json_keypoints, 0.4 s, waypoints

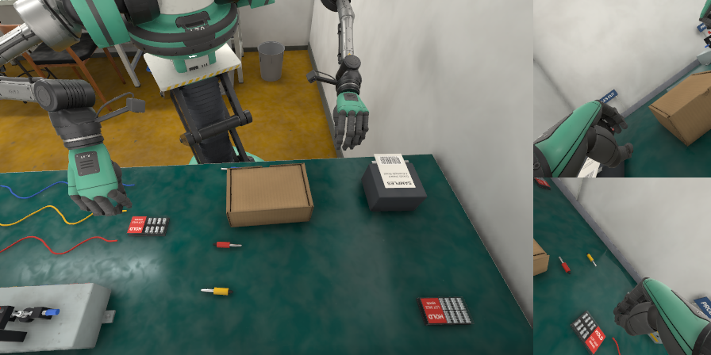R 449 -320 156, -1 -6 -100, 98 -20 0, 0, tips 14 40 124, 21 49 125, 4 50 125, -13 51 121, -28 53 109. L 520 205 121, 49 -39 -78, -65 43 -62, 26, tips 15 -26 124, 21 -67 125, 4 -67 125, -13 -68 121, -28 -70 109. Base. Camera 823 -184 606, -51 28 -81, 50 87 -1
{"right": {"points": [450.1, -313.4, 275.3, 439.0, -318.3, 155.5, 458.6, -322.3, 155.5], "thumb": [13.6, 40.1, 124.3], "index": [21.5, 49.0, 125.2], "middle": [3.6, 49.7, 124.8], "ring": [-12.5, 51.1, 121.5], "little": [-27.7, 53.1, 109.4]}, "left": {"points": [460.9, 251.4, 214.3, 504.9, 215.2, 106.3, 534.8, 195.3, 134.8], "thumb": [15.3, -26.5, 124.2], "index": [21.3, -67.2, 125.4], "middle": [4.1, -67.4, 125.3], "ring": [-12.7, -68.0, 121.5], "little": [-27.6, -69.8, 109.3]}, "base": [0.0, 0.0, 0.000]}

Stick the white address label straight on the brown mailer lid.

{"right": {"points": [449.8, -313.1, 275.2, 438.8, -318.2, 155.4, 458.4, -322.2, 155.5], "thumb": [13.7, 43.3, 123.3], "index": [21.7, 51.0, 125.2], "middle": [3.7, 50.1, 124.6], "little": [-27.6, 53.3, 108.7]}, "left": {"points": [466.6, 387.4, 144.5, 547.3, 341.8, 65.0, 566.9, 330.3, 104.6], "thumb": [15.3, -26.6, 124.2], "index": [21.3, -67.8, 125.4], "middle": [4.1, -67.3, 125.3], "ring": [-12.7, -67.4, 121.5]}, "base": [0.0, 0.2, 0.000]}
